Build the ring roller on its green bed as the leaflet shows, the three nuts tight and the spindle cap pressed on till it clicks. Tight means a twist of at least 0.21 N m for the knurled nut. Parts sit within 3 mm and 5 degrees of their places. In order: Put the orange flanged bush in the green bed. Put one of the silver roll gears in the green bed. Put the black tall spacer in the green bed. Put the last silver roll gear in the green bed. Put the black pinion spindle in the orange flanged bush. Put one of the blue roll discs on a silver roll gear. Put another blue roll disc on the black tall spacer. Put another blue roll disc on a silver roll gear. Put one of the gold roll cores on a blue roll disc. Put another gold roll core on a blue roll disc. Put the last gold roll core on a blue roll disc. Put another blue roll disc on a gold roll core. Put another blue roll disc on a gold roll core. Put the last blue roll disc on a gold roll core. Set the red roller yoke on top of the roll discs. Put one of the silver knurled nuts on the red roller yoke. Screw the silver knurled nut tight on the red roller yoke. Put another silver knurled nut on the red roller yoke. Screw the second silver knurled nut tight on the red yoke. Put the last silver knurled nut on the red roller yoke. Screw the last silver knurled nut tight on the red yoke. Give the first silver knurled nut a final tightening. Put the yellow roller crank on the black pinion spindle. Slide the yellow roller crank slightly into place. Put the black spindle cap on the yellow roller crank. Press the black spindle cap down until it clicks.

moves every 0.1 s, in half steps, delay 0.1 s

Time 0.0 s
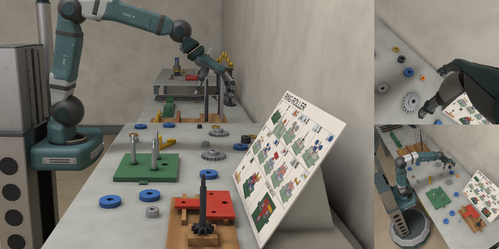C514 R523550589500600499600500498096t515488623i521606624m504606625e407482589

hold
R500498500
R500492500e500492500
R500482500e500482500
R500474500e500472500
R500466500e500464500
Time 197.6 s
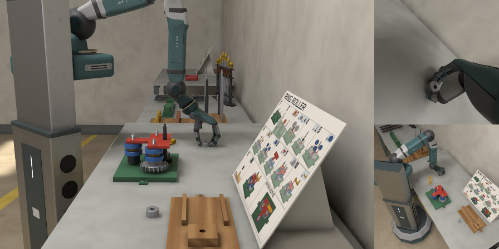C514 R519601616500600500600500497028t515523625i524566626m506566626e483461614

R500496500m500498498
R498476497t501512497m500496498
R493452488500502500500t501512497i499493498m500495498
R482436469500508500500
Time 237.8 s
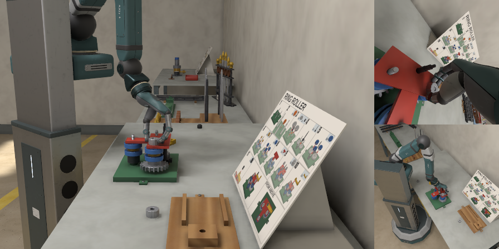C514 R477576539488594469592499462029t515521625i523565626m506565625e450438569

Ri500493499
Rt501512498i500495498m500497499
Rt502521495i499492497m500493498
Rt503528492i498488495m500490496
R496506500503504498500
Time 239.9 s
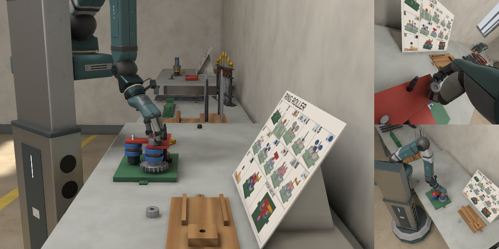C514 R476577539515599505548497412022t511526624i525560626m508566625e447438565

R492504498
hold
hold
Rt510518496i497490497m499489496
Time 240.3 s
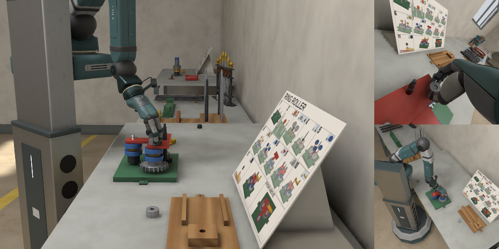C514 R476577539519598508541499409022t511526624i525560626m507566625e446439565

R493498500t503506499i499497499m500496499
R495478499t500499500i500501500m500501500
R500456496t500497500i500503500m500503500
R520442483498496501500t500495499i500504499m500504499
R548452472496486505500t501491500i500515500m500510500
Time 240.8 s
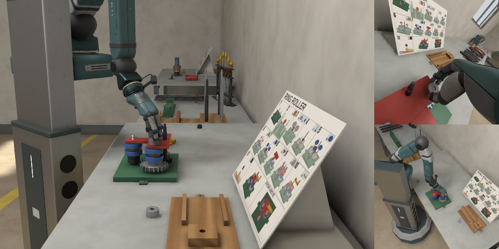C514 R476573539519598508541500409025t511524624i525562626m507567625e444435567

R572486457493480509500t503494500i499513499m500508500
R587522451493476511500t503497501i499509500m499505500
R587546451493476511500i499503500
R584556453493478509500
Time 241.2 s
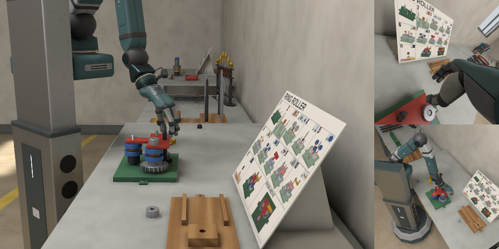C514 R489569531513599507552499415044t514517624i524575625m507576625e446434570

R580562455493480509500
R579564456493480509500t501500500
R574562461492480507500
R565554464492484507500
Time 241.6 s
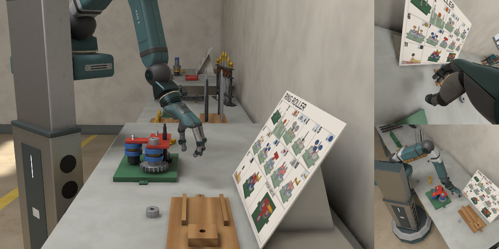C514 R505581521505600504565500424044t515517624i524576626m506576625e456449564

R551544472494486506500
R539532479496490505500
R522518490
R507506496
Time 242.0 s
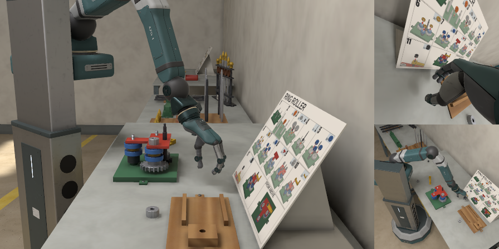C514 R516591515500600501572501431044t515517624i524576626m506576625e462461561

hold
hold
hold
R499500498 B499500501
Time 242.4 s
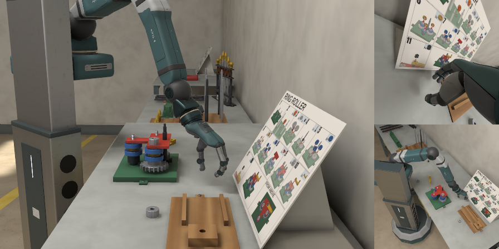C514 R517592514500600500573500431044t515517624i524576626m506576625e462462561

B494500503
B485500506
B474500512
B463499521
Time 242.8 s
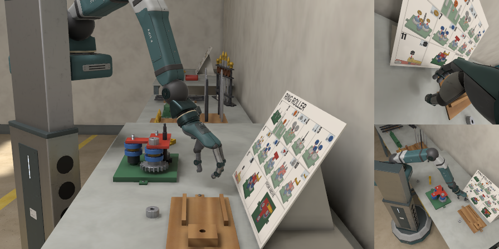C514 R514592510500600500572500431044t515517624i524576626m506576625e460462558

R500500500 B453498528
R501500502 B445497531
B438497531
B433496531
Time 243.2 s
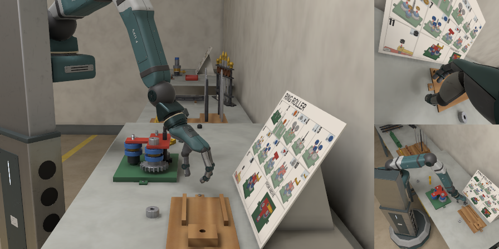C514 R505592502500600500576500434044t515517624i524576626m506576625e450462548

B429496530
B428496529
B428496526
B430496525
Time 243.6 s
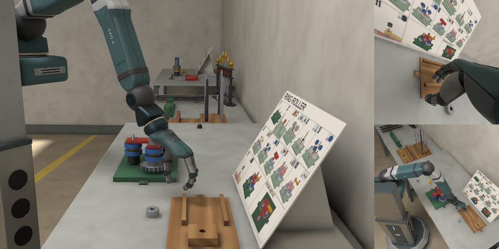C514 R494592489500600500580500440044t515517624i524576626m506576625e436462531

B434496522
B440496518
R500500500 B447497514
B457497509
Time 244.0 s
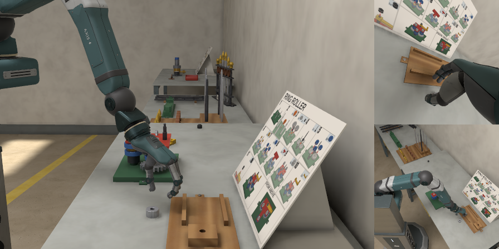C514 R484592477500600500584500447044t515517624i524576626m506576625e423462514

B466498506
B476498504
B487498500
hold
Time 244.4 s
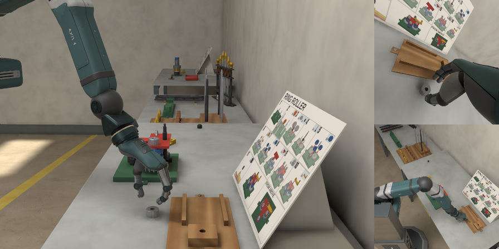C514 R479592468500600500586500448044t515517624i524576626m506576625e416462503

hold
hold
hold
hold
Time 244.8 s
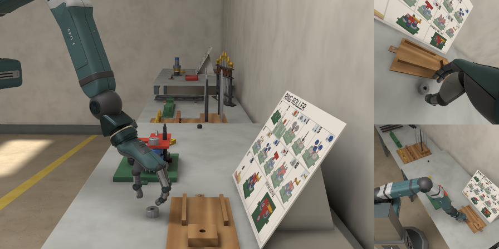C514 R479592468500600500585500448044t515517624i524576626m506576625e416462502

hold
hold
hold
R500502500 B500500500
